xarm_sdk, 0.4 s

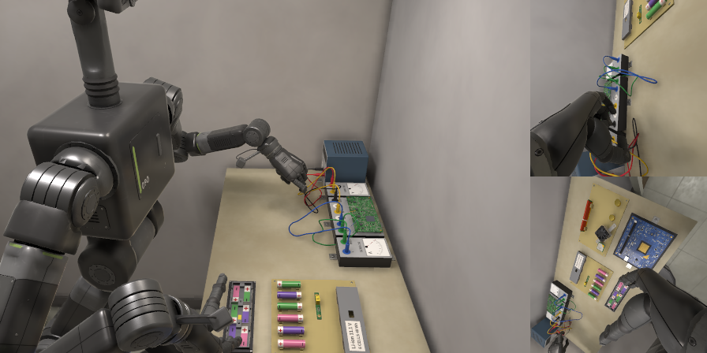R 301 -264 252, 19 94 -29, 23 -33 -92, 96, tips 15 -12 123, 21 106 124, 4 106 125, -13 107 122, -28 104 102. L 362 382 102, 30 35 -89, -75 66 0, 28, tips 16 -17 107, 16 -77 107, 6 -43 74, -10 -40 66, -22 -39 60. Base. Camera 441 -748 835, -13 84 -52, 99 16 1
right.set_servo_cartesian([301.1, -264.1, 251.8, -107.7, -16.0, -6.2])
right.set_gripper_position(850)
right.move_thumb(14.9, -12.0, 123.1)
right.move_index(21.1, 105.6, 124.2)
right.move_middle(4.0, 106.3, 125.3)
right.move_ring(-12.5, 106.7, 121.6)
right.move_little(-28.2, 104.4, 102.2)
left.set_servo_cartesian([362.0, 382.5, 102.4, 180.0, 27.6, -131.0])
left.set_gripper_position(252)
left.move_thumb(15.7, -16.8, 106.9)
left.move_index(16.1, -77.0, 107.4)
left.move_middle(6.0, -43.5, 74.1)
left.move_ring(-10.0, -40.0, 66.1)
left.move_little(-21.6, -39.4, 59.6)
base.move(0.0, 0.0, 0.0)

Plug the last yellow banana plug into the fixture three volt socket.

right.set_servo_cartesian([301.2, -264.1, 251.7, -107.8, -16.0, -6.2])
left.set_servo_cartesian([331.6, 389.0, 107.5, 179.8, 8.5, -112.5])
left.set_gripper_position(249)
left.move_thumb(15.5, -17.0, 106.8)
left.move_index(15.7, -77.4, 107.2)
left.move_middle(5.8, -43.6, 73.4)
left.move_ring(-10.0, -40.1, 66.3)
left.move_little(-21.4, -39.4, 59.5)
